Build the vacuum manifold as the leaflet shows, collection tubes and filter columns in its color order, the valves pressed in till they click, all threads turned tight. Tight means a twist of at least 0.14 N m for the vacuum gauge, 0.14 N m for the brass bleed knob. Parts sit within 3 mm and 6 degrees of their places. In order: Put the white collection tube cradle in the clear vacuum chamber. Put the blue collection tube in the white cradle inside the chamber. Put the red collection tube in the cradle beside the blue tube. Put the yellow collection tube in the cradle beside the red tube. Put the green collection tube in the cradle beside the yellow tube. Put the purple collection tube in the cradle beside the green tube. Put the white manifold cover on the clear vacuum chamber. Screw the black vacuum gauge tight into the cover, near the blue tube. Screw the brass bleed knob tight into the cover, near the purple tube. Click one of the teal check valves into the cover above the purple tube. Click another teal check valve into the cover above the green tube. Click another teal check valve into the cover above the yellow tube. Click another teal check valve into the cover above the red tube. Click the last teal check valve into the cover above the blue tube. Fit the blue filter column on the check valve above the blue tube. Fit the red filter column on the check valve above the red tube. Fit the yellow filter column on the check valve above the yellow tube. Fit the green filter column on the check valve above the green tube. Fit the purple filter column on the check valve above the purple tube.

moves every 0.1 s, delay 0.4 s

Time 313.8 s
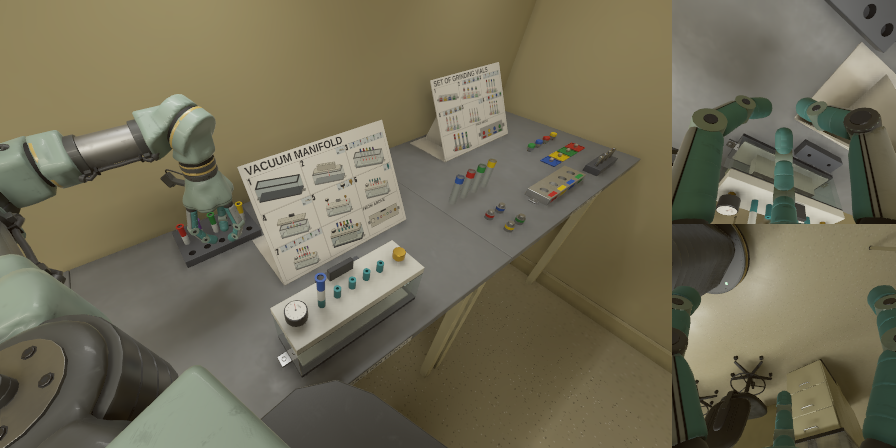C543 R637538229500600500589500454142t500416645i573542646m428542646e627512167 L442608366500600500485500599026t500521647i518490647m482490646e390550319 E535542

L449516533501513500500
L451516532501512500500
L458513527501510500500
L467510521501508501500
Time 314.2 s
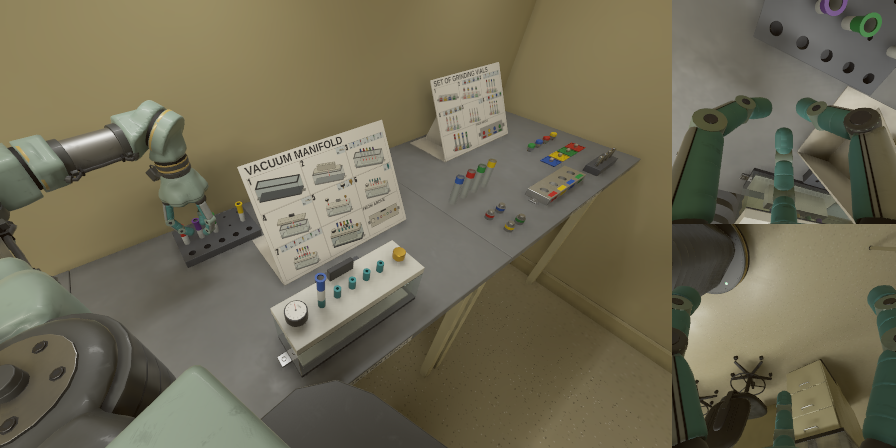C543 R637538229500600500589500454142t500416645i573542646m428542646e627512167 L423615378500600499501501600026t500521647i518490647m482490646e388551317 E535542

L481504512501505501500
L491501504
hold
hold
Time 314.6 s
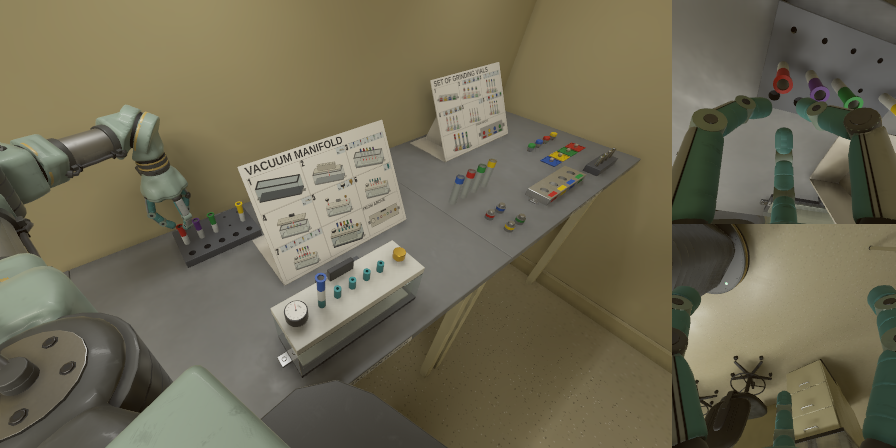C543 R637538229501600500589500454142t500416645i573542646m428542646e627512167 L407620389501600499514500599026t500521647i518490647m482490646e391551320 E535542

hold
hold
hold
hold
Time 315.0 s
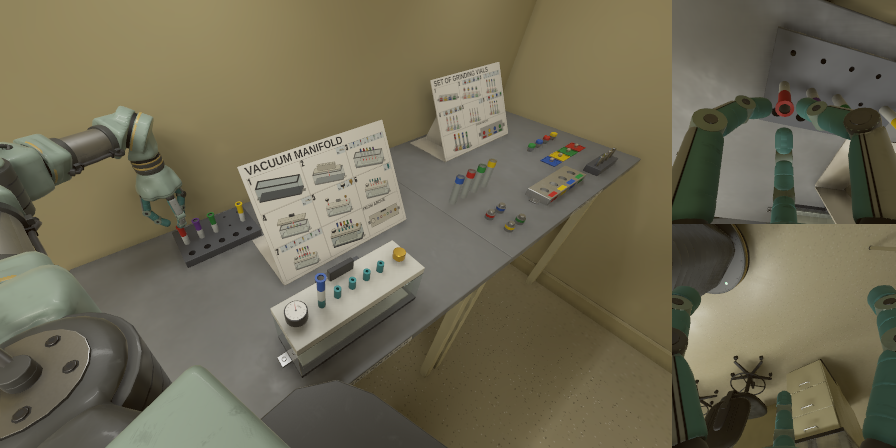C543 R637538229501600500589500454142t500416645i573542646m428542646e627512167 L403622391500600500518500598026t500521647i518490647m482490646e393551322 E535542

L501498499
L502498499
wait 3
L500502498
L500507498
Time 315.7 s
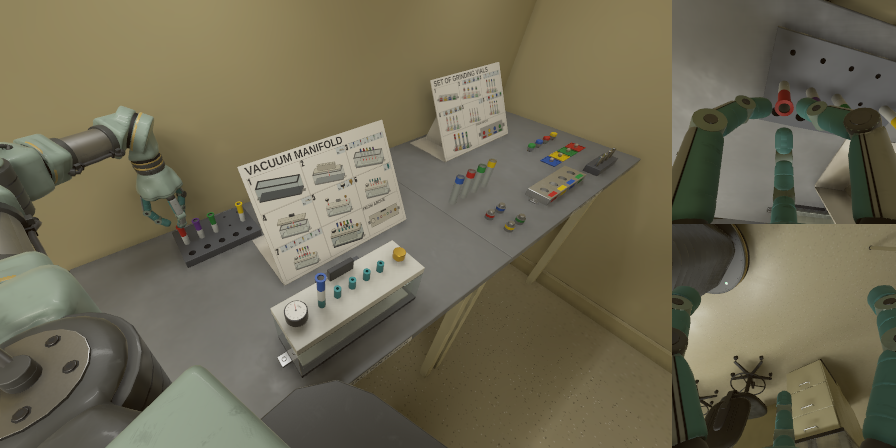C543 R637538229501600500589500454142t500416645i573542646m428542646e627512167 L404622391500600500518500598026t500521647i518490647m482490646e393551322 E535542

L500513498
L500516498
L500515499
L500512499
hold
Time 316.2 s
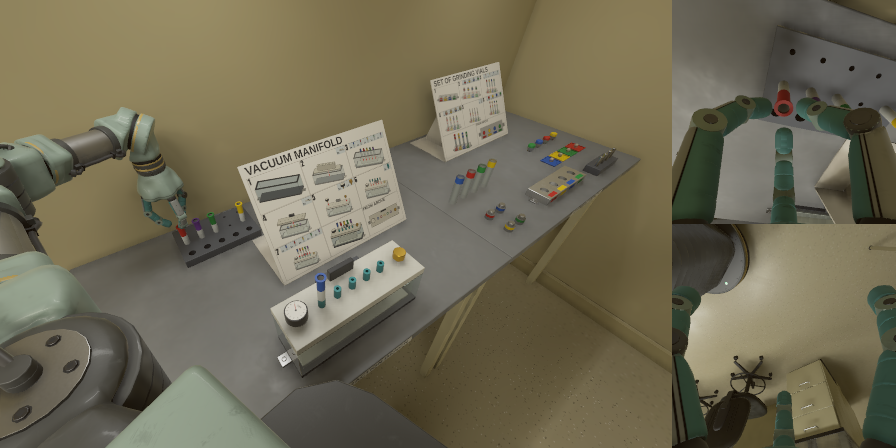C543 R637538229501600500589500454142t500416645i573542646m428542646e627512167 L404623391500600500518500598026t500521647i518490647m482490646e393551322 E535542

hold
hold
Lt500495500i496502500m503502500
Lm504502500
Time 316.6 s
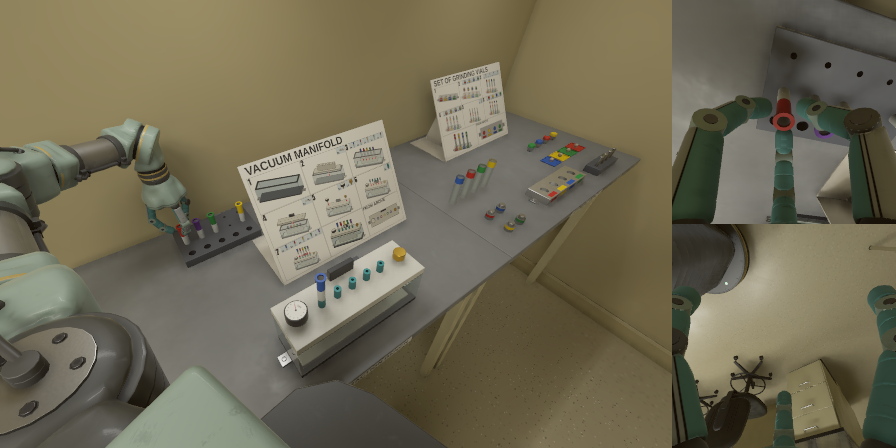C543 R637538229501600500589500454142t500416645i573542646m428542646e627512167 L404628391500600500518500598026t500521647i518490647m482490646e393552323 E535542

L500499499t500494500i495503500
Lt500495500i495503500m504502500
Lt500499500i499501500m501500500
Lt500492497i490505495m509506496
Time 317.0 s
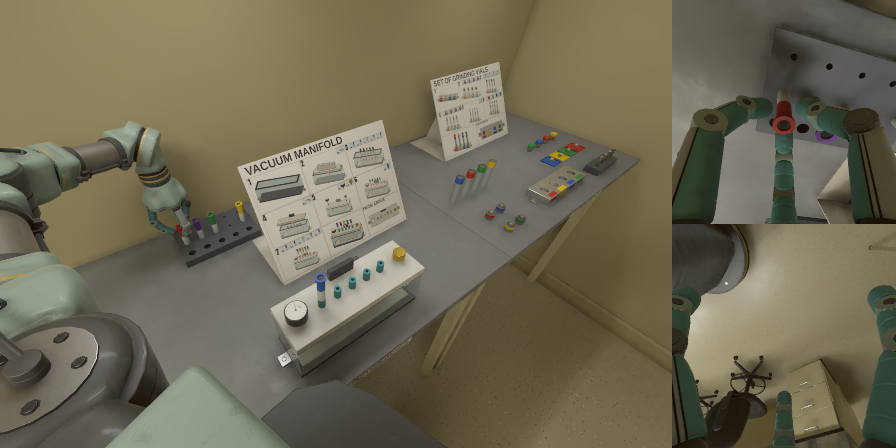C543 R637538229501600500589500454142t500416645i573542646m428542646e627512167 L404629391500600500517500598023t500519647i517490647m483490646e394552323 E535542

Lt500485492i481511488m519511489
Lt500481489i477513484m523514484
Lt500483490i479512486m521512486
Lt500485491i481511487m519511487
